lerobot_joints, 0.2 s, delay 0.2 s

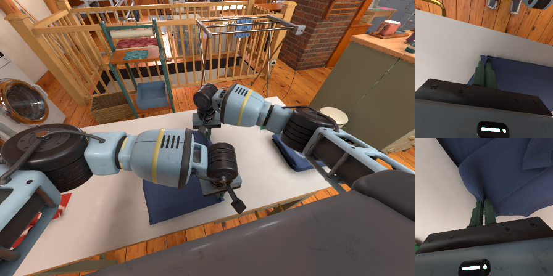R joints 95 19 -75 69 68 -90 59, 598 -129 818, 1 -1 -100, 21 98 -1, 6. L joints 108 -4 -104 99 -100 75 -76, 339 -105 815, -1 -4 -100, 1 100 -4, 4. Torso joints 412. Base. Head -15 50. Camera 185 -20 1314, 62 -17 -77, -26 -97 0
{"right_j1.pos": 95.4, "right_j2.pos": 19.0, "right_j3.pos": -75.2, "right_j4.pos": 69.0, "right_j5.pos": 68.2, "right_j6.pos": -90.2, "right_j7.pos": 59.4, "right_grip.pos": 6, "left_j1.pos": 108.4, "left_j2.pos": -3.6, "left_j3.pos": -104.2, "left_j4.pos": 98.9, "left_j5.pos": -100.0, "left_j6.pos": 75.3, "left_j7.pos": -76.3, "left_grip.pos": 3, "t1.pos": 412.2, "forward.pos": 0.0, "left.pos": 0.0, "turn_left.pos": 0.0, "pan.pos": -14.9, "tilt.pos": 50.0}

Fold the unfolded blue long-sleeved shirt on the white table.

{"right_j1.pos": 99.2, "right_j2.pos": 14.9, "right_j3.pos": -78.9, "right_j4.pos": 69.8, "right_j5.pos": 64.1, "right_j6.pos": -95.8, "right_j7.pos": 61.1, "right_grip.pos": 7, "left_j1.pos": 107.4, "left_j2.pos": 4.5, "left_j3.pos": -101.9, "left_j4.pos": 107.6, "left_j5.pos": -105.2, "left_j6.pos": 68.1, "left_j7.pos": -74.4, "left_grip.pos": 0, "t1.pos": 412.3, "forward.pos": 0.0, "left.pos": 0.0, "turn_left.pos": 0.0, "pan.pos": -14.9, "tilt.pos": 50.0}
